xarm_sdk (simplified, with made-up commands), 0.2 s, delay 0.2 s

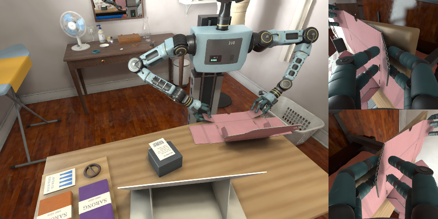R 268 -92 807, 19 76 -62, 1 63 78, 13, tips 19 -13 131, 19 16 131, -19 14 131, -19 -13 131. L 255 211 808, 25 -75 -62, -6 62 -78, 12, tips 18 15 132, 19 -13 131, -19 -16 131, -19 12 132. Base. Camera 1134 -413 1520, -80 6 -60, 9 100 -2
right.set_servo_cartesian([267.9, -92.3, 807.0, 128.5, 6.3, 171.1])
right.set_gripper_position(98)
right.move_thumb(19.0, -13.3, 130.9)
right.move_index(18.6, 15.8, 130.6)
right.move_middle(-18.6, 13.7, 131.2)
right.move_ring(-18.6, -13.5, 131.2)
left.set_servo_cartesian([254.9, 211.2, 808.3, -128.4, 6.5, -166.3])
left.set_gripper_position(93)
left.move_thumb(18.4, 15.1, 131.7)
left.move_index(18.6, -13.3, 131.2)
left.move_middle(-18.6, -15.7, 131.4)
left.move_ring(-18.6, 11.7, 131.5)
base.move(0.0, 0.0, 0.0)

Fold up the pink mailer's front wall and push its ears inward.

right.set_servo_cartesian([271.0, -94.9, 806.8, 128.2, 0.6, 171.1])
right.set_gripper_position(7)
right.move_thumb(19.0, -5.7, 130.9)
right.move_index(18.6, 10.7, 130.6)
right.move_middle(-18.6, 6.0, 131.2)
right.move_ring(-18.6, -5.7, 131.2)
left.set_servo_cartesian([257.7, 214.1, 808.5, -127.9, 0.4, -166.3])
left.set_gripper_position(0)
left.move_thumb(18.4, 5.5, 131.4)
left.move_index(18.6, -6.9, 131.2)
left.move_middle(-18.6, -7.8, 131.2)
left.move_ring(-18.6, 5.7, 131.7)
base.move(0.0, 0.1, 0.0)
